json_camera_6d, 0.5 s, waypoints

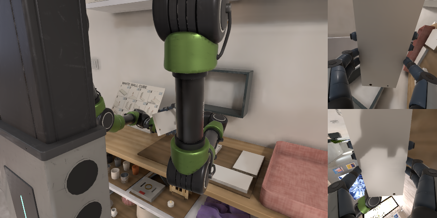R 29 54 971, -74 25 62, 29 96 -5, 93, tips 0 -55 145, 12 56 146, -12 56 146. L 42 54 1015, 75 -26 -61, 29 96 -5, 93, tips 0 55 145, 12 -55 146, -12 -55 146. Base. Camera 1314, 1 -95 -30
{"right": {"position": [0.029, 0.054, 0.971], "rotation": [0.604, -0.143, 0.784, 0.286, 0.957, -0.046], "gripper": 0.093, "thumb": [0.000, -0.055, 0.145], "index": [0.012, 0.056, 0.146], "middle": [-0.012, 0.056, 0.146]}, "left": {"position": [0.042, 0.054, 1.015], "rotation": [-0.599, 0.139, -0.789, 0.290, 0.956, -0.051], "gripper": 0.093, "thumb": [0.000, 0.055, 0.145], "index": [0.012, -0.055, 0.146], "middle": [-0.012, -0.055, 0.146]}, "base": [0.000, 0.000, 0.000]}

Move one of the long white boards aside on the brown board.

{"right": {"position": [0.029, 0.054, 0.971], "rotation": [0.604, -0.142, 0.784, 0.285, 0.957, -0.046], "gripper": 0.078, "thumb": [0.000, -0.011, 0.138], "index": [0.012, 0.019, 0.143], "middle": [-0.012, 0.019, 0.143]}, "left": {"position": [0.041, 0.054, 1.015], "rotation": [-0.599, 0.138, -0.789, 0.290, 0.956, -0.053], "gripper": 0.120, "thumb": [0.000, 0.070, 0.145], "index": [0.012, -0.067, 0.147], "middle": [-0.012, -0.067, 0.147]}, "base": [0.000, 0.000, 0.000]}
